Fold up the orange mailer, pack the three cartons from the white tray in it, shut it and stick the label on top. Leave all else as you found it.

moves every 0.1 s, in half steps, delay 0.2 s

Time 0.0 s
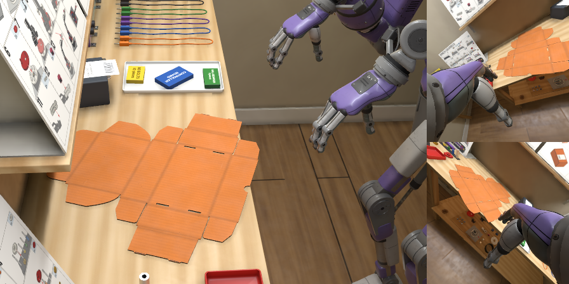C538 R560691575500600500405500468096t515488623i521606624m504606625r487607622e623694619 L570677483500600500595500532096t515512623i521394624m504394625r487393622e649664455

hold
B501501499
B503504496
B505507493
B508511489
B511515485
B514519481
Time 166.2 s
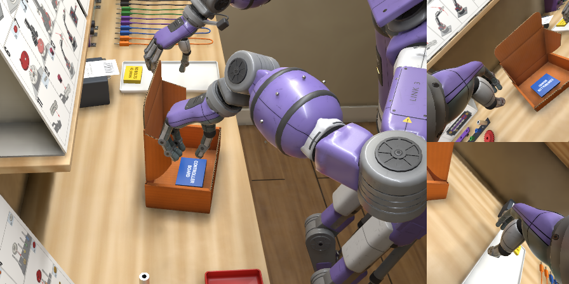C538 R480709590493600503405494468055t515512624i521582625m504582625r487583622e571657636 L498680472498600501596502473021t515471625i521436626m504435625r487435621e566634404

R427516566496534495500
R434514558497526497500
R444512549499514498500
R459508535500506500500
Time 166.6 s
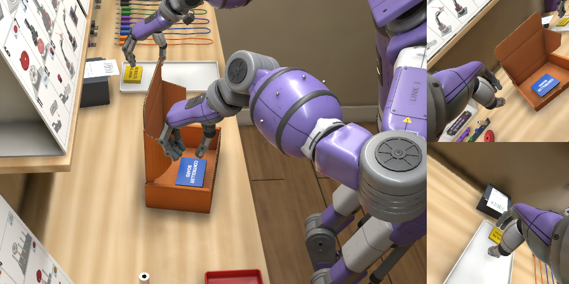C538 R464713605498600500400498493055t515512624i521582625m504582625r487583622e562660630 L498680472498600501596502473021t515471625i521436626m504435625r487435621e566634404

R470506526501504502500
R483502514
R494500505
hold
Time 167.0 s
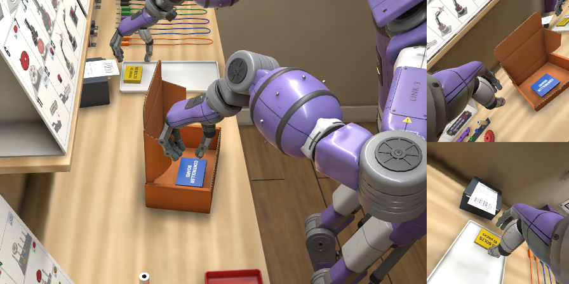C538 R456714612498600499400498498055t515512624i521582625m504582625r487583622e555660625 L498680472498600501596502473021t515471625i521436626m504435625r487435621e566634404

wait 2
R501530502502502499500
R504556502
R504554502
R501530502
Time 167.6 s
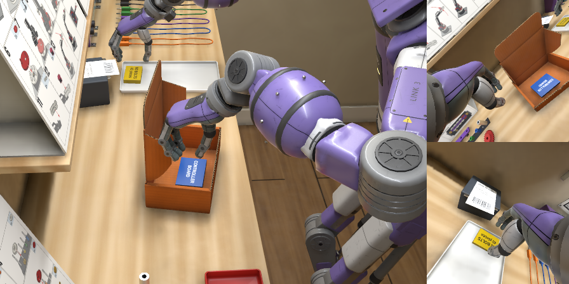C538 R456716612498600500400498499056t515512624i521582625m504582625r487583622e554661624 L498680472498600501596502473021t515471625i521436626m504435625r487435621e566634404

R500512500
R503504500
R510500499
R518500500
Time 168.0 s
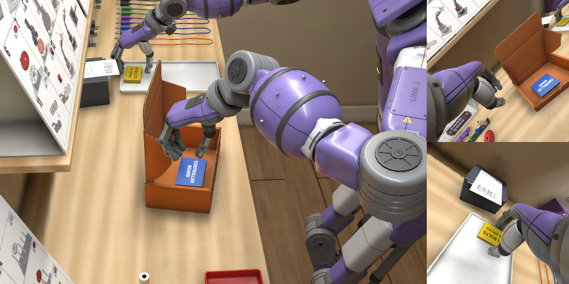C538 R456724612499600500400499499055t515512624i521582625m504582625r487583622e554663622 L498680472498600501596502473021t515471625i521436626m504435625r487435621e566634404

R520500501
R517500501
hold
hold
